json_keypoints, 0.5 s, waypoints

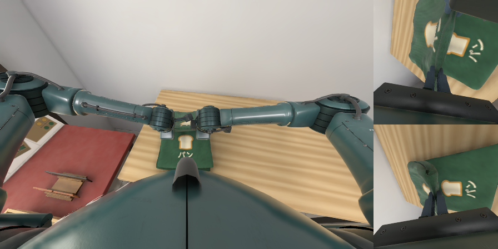R 460 -54 174, 51 6 -86, -86 0 -51, 7. L 462 71 174, 52 -3 -86, -86 -1 -52, 7. Base. Head 0 50. Camera 107 0 622, 64 0 -77, 0 -100 0
{"right": {"points": [399.1, -60.8, 277.4, 471.9, -53.5, 181.3, 448.5, -53.7, 167.4]}, "left": {"points": [400.4, 74.5, 276.4, 450.5, 71.2, 166.5, 474.0, 71.5, 180.7]}, "base": [0.0, 0.0, 0.000], "head": [0.001, 0.872]}

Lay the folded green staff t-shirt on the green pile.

{"right": {"points": [332.1, -68.6, 205.7, 404.0, -56.2, 109.6, 381.5, -56.3, 96.3]}, "left": {"points": [334.6, 71.7, 203.4, 385.3, 68.8, 93.9, 407.6, 68.8, 107.3]}, "base": [0.0, -0.2, 0.000], "head": [0.003, 0.872]}
